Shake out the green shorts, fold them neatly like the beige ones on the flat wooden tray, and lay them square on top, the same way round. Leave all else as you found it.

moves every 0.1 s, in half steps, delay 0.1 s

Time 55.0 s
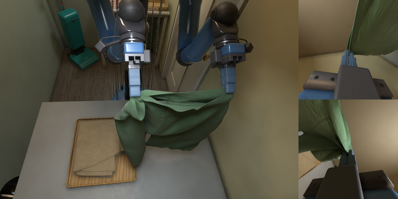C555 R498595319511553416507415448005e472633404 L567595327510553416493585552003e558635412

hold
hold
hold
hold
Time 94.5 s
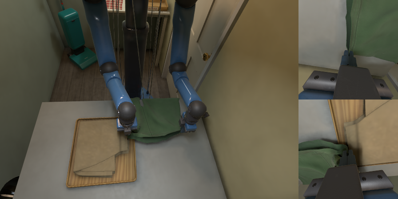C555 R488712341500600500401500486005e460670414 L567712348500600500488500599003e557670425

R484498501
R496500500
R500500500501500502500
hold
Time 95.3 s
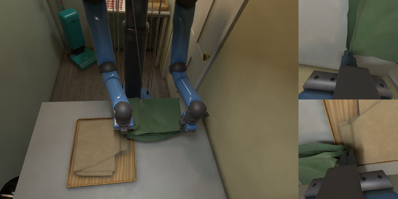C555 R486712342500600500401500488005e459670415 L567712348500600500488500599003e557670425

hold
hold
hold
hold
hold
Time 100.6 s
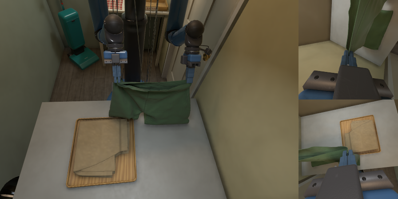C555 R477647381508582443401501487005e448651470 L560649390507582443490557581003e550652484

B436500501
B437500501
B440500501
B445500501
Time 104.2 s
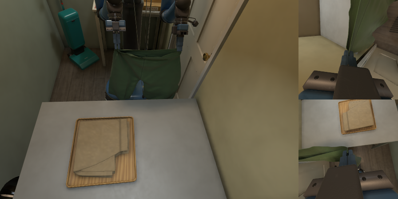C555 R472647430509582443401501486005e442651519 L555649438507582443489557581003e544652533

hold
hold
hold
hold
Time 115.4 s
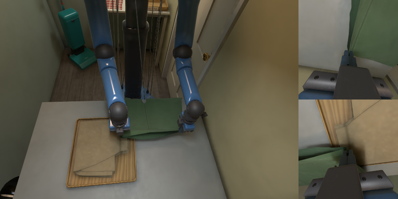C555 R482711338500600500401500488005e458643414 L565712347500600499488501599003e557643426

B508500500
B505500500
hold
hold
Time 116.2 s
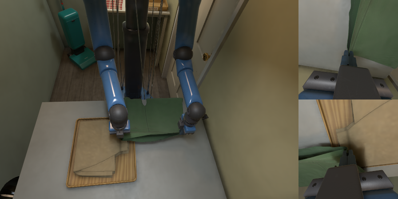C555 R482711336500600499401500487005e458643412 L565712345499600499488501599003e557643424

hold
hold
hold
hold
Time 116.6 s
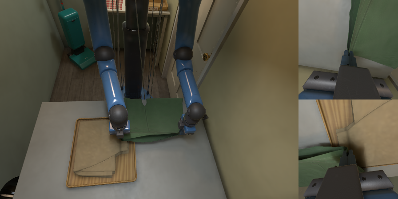C555 R482711336500600500401500487005e458643412 L565712345499600499488501599003e557643424

hold
hold
L502500499
hold
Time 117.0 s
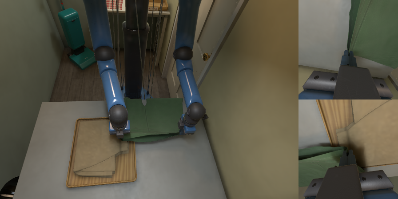C555 R482711336500600500401500487005e458643412 L565712345499600499488501599003e557643424

hold
hold
hold
hold
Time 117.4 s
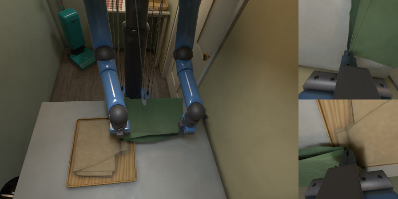C555 R482711336500600500401500487005e458643412 L565712345499600499488501599003e557643424

hold
hold
hold
R500498500
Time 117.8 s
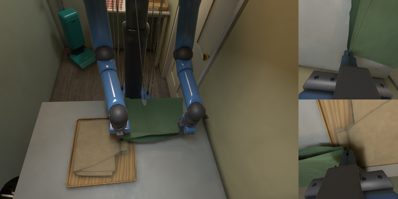C555 R482711336500600500401500487005e458643412 L565712345499600499488501599003e557643424

Re500508500 L501498502e500508500
Re498518501 Le499518503
Re499524503 Le501524502
R499496498e498526501 Le500526500
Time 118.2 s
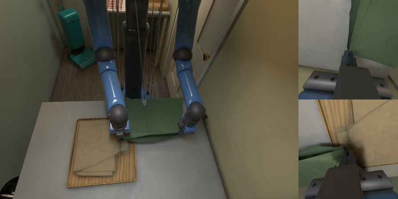C555 R482711336500600499401500487005e458645412 L565712345499600499488501599003e557645424

Re500530500 Le500530500
Re500534500 Le500534500
Re500536500 Le500536500
Re500538500 Le501538497
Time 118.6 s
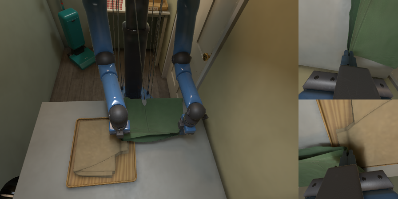C555 R482711336500600499401500487005e458652412 L565712345499600499488501599003e557652425

Re501540497 Le501538497
Re501538497 Le501538494
Re502538496 Le501536494
Re501538494 Le500536493
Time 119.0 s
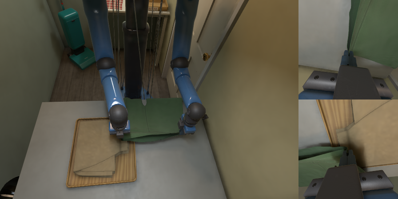C555 R482711336501600499401500487005e458660412 L565712345499600499488501599003e557660425

Re503538493 Le502536492
Re503536493 Le502534492
R498500501e503530493 Le502530492
Re501526494 Le502524492
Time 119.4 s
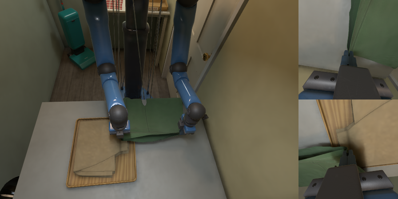C555 R482711336500600499401500487005e459668411 L565712345499600499488501599003e557669423

Re501520494 L502500499e500520493
Re501516494 Le501516494
hold
R499500498e501506497 Le501506497
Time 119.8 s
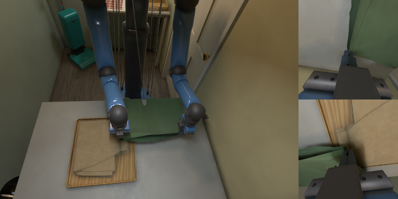C555 R482711336500600500401500487005e459674410 L565712345499600499488501599003e557674422

hold
hold
hold
hold
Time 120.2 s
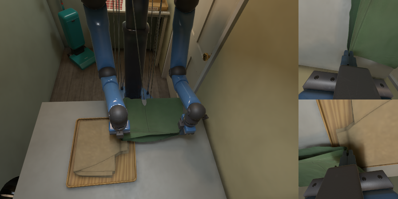C555 R482711336501600500401500487005e459674409 L565712345499600499488501599003e557674422

hold
hold
hold
hold
R501502487498500501500 L504504488499500498500
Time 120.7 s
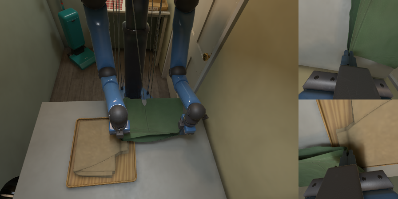C555 R482711336501600499401500487005e459674409 L565712345499600499488501599003e557674422

R503506472496500500500 L506506472496500498500
R504508459493500500500 L507506460494500499500
R503510453490500499500 L507510452492500498500
R503510450490502499500 L508512450491498497500
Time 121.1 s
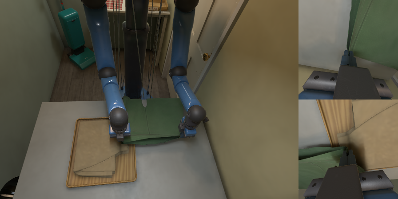C555 R483712331501600497401500487005e460672407 L566713340500600496488504599003e558673419

R503512450488502500500 L509512451491498497500
R504510447486500500500 L508510450489500498500
R505512449486500500500 L508512450487500499500
R503512450486500500500 L508514450484500498500
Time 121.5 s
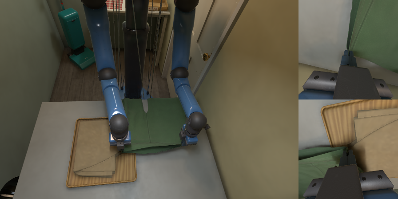C555 R485715319502599487401500488005e461669401 L568716327502599488488512599003e558668412

R505512452484500498500 L509514451484500498500
R503510457487500499500 L508512457486500497500
R501510468490500499500 L505510468489500498500
R500506481493500500500 L504506483
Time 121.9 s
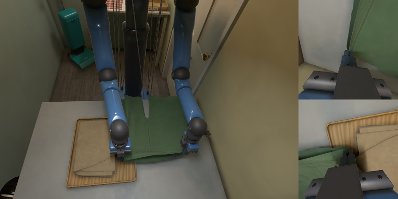C555 R486717309503598479401500487005e462666398 L569719318503598478488522597003e559666410

L503502493
hold
hold
hold
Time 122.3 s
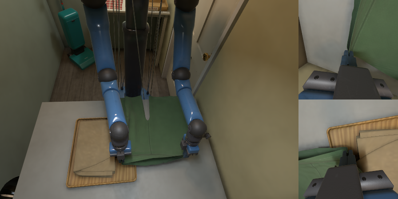C555 R486718308503597476401500487005e462666398 L569719316503597477488524596003e559666409

hold
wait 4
R500502500 L503508501
R502506499 L504518500
R502508499 L506524498
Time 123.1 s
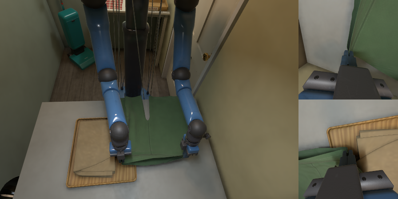C555 R486718308503597476401500487005e462666398 L569720316503597477488524596003e559666409

R502510499 L505528497
R502510499 L504530500
R500510500 L503528501
R501510502 L504528502
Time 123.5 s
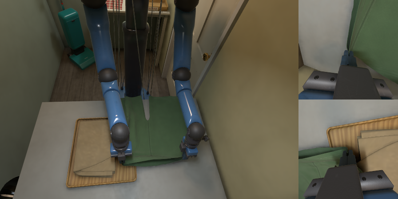C555 R487720307503597476401500487005e462666398 L570726315503597477488524596003e559665408

R501512502 L504528502
R503510501 L502526503
R501508502 L502520503
L502514503
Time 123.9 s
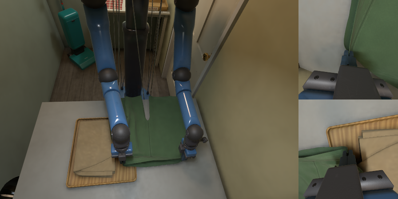C555 R487722307503597476401500487005e462666398 L570732315503597477488524596003e559665408

R498502501
hold
hold
L501502502500500500510
L501500502500500500507
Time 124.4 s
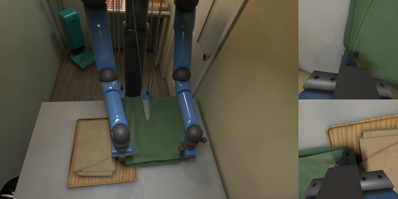C555 R487723307503597476401500487005e462666398 L570733316503597476488524596003e559665408

hold
hold
L500500500
L500500500500500500497
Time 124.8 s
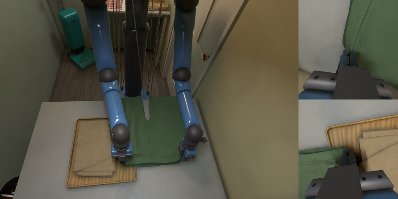C555 R487723307503597476401500487005e462666398 L570733316503597476488524596009e559665408

hold
L500500500500500500506
hold
hold
hold
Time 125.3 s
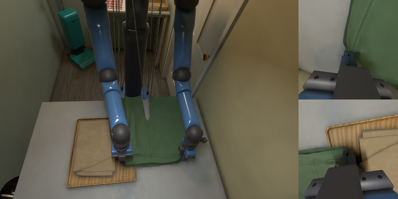C555 R487723307503597476401500487005e462666398 L570733315503597476488524596006e559665408

L498498501500500500497
hold
L501500502
L501500502500500500509
hold
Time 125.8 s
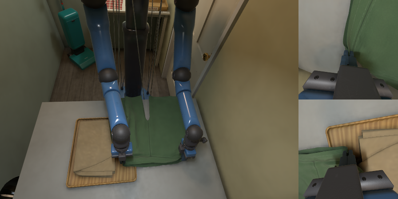C555 R487723307503597476401500487005e462666398 L570733316503597476488524596004e559665408

hold
hold
L500500500500500500511
L500498500
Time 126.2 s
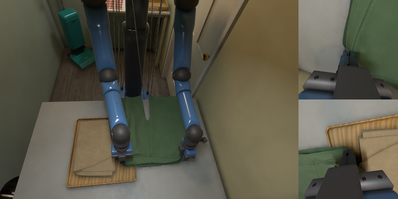C555 R487723307503597476401500487005e462666398 L570733316503597476488524596008e559665408

L500496500499500498508
hold
L500498500500500500500
hold
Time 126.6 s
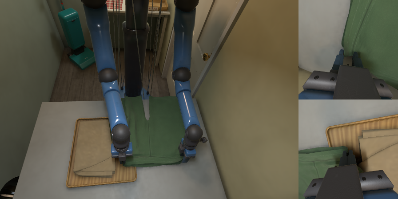C555 R487723307503597476401500487005e462666398 L570733316503597476488524596028e559665408

hold
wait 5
L502482503503500501504
L503464508506498501509
L501454513504496502500
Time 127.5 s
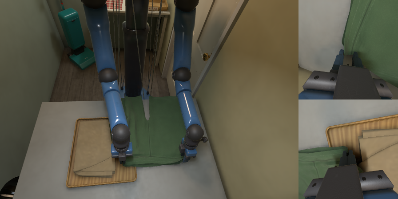C555 R487723307503597476401500487005e462666398 L570730316503597477488523597028e559665408

L497450521504492502514
L492450539505482504500
L486452556503476505505
L484458570503474505500
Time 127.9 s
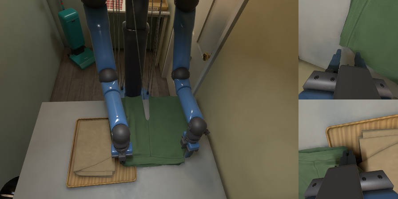C555 R487723307503597476401500487005e462666398 L569719323503598480478520595045e559668412

L482462576503476505504
L480468580502478503500
L478476581500478504500
L481488574502476506500
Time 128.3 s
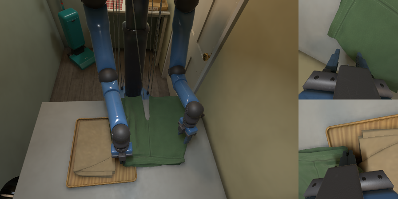C555 R487723307503597476401500487005e462666398 L565711341503598482458518589049e556677428

L484496567500472507504
L483500561497472507500
L483502559497472507500
L481502560497470507500
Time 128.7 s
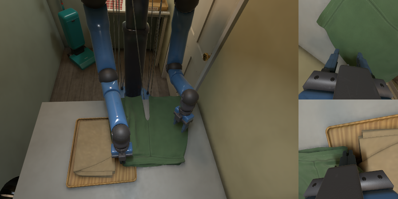C555 R487723307503597476401500487005e462666398 L561710355502598480440517578053e555682441

L481500562497470507503
L482500564496470505500
L480500565496470505500
L478500569497472507500
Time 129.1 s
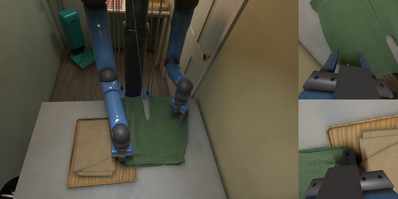C555 R487723307503597476401500487005e462666398 L557710368503597478424516563056e553684452

L478500569497472507503
L480500565497472507500
L481500560496476505500
L485500550498482504500
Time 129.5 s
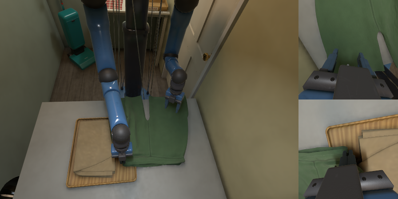C555 R487723307503597476401500487005e462666398 L552710384503597475411514543059e553685472

L489500538498486504500
L493500519
L499500506500498500500
hold
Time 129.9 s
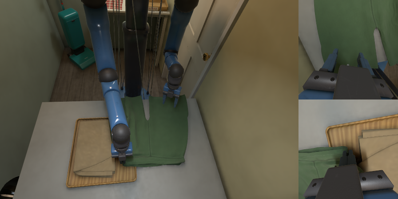C555 R487723308503597476401500487005e462666398 L551710389503597474408513537059e554684478

hold
hold
hold
R500498500500502500500 B500499502
B500497503
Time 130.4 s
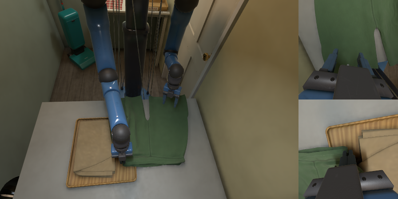C555 R487723307503597476401500487005e462666398 L551710389503597474408513537059e554684478

R497500499500502500500 B499496504
R494500499 B499496505
R493500500500504500500 B499495506
B498494507
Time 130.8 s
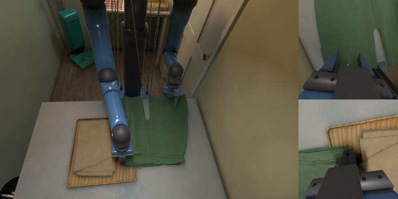C555 R487723307503597476401500488005e461666397 L550710390504597474407513535059e552684479

R497500499498504501500 B498493508
R494498499 B498493509
R493498500500504500500 B498492510
R493500500500506500500 B497491510
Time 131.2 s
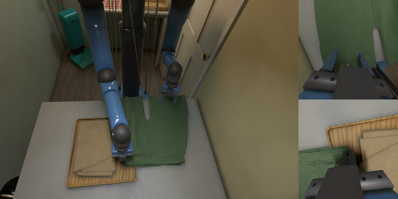C555 R488723307502597476401499487005e460666397 L549710392504597475407513533059e549684480

R493500500500506500500 B497489511
R493498500500504500500 B497489513
R492498498500504500500 B498488514
R492500498500506500500 B497488514
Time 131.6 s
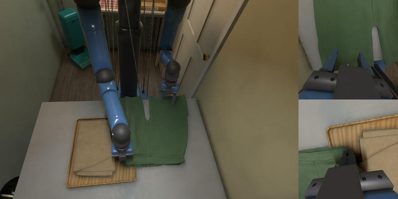C555 R488723307503597476401499487005e458667396 L547710395506597475405513529059e543684483

R492500498500508500500 B497487515
R490500499500506500500 B497487516
R490498499500506500500 B497486516
R490500499500508500500 B496486516
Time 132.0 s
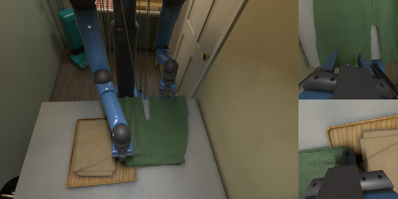C555 R488723307503597476401500487005e455667395 L545710398507597475404513525059e537684486

R490500499500508500500 B496485517
R490500499500508500500 B496485518
R489498498500508500500 B496484518
R489500498500508500500 B496484519
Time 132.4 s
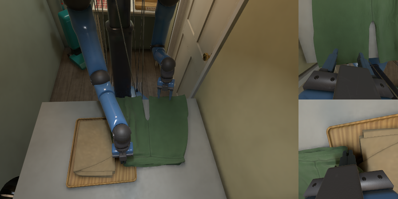C555 R488723307503597476401500488005e452667394 L543710401508597475403513520059e529684489

R489500498500508500500 B496484519
R489500498500508500500 B496484519
R490498499500506500500 B496484519
R490498499500506500500 B496484519
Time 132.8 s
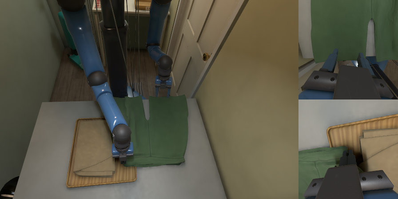C555 R488723307503597476401500488005e450667392 L540710404509597476402513514059e523684491

R489500498500508500500 B496483519
R487500499500508500500 B496483519
R487500499500508500500 B496484519
R490500499500508500500 B496484519
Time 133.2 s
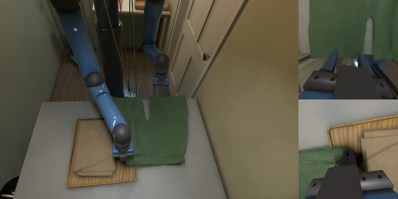C555 R488723307503597476401500487005e446667390 L537710408511597476401513509059e515684493

R490500499500508500500 L500500500 B496484519
R490500499498508501500 B496484518
R489500498500508500500 B496485518
R489498498500508500500 B496485518
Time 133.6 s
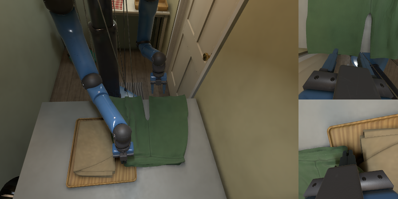C555 R489723308503597476401500488005e443668389 L534710411512597477401513503059e507684495

R490498499500508500500 B497485517
R491500501500506500500 B497486516
R492500498500506500500 B497487516
R492500498500506500500 B496487516
